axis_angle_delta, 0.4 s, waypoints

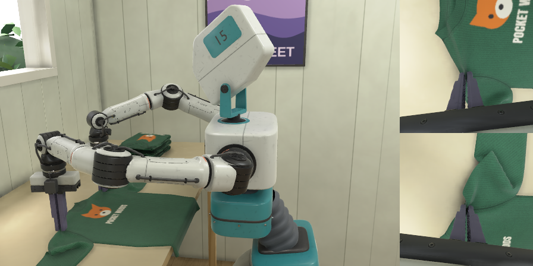R 562 -70 829, 0 -1 -100, -99 14 0, 5. L 564 230 829, 0 0 -100, -99 -17 0, 6. Base. Camera -41 1192 1379, 18 -95 -25, -98 -18 -2

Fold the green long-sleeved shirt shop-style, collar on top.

right position: -0.2 0.1 2.7; rotation: -0.16 0.29 0.94 0.7; gripper: 0.6
left position: -0.2 -0.1 2.8; rotation: -0.02 -0.01 -1.00 1.4; gripper: 0.2
base: 0.0 0.0 0.0
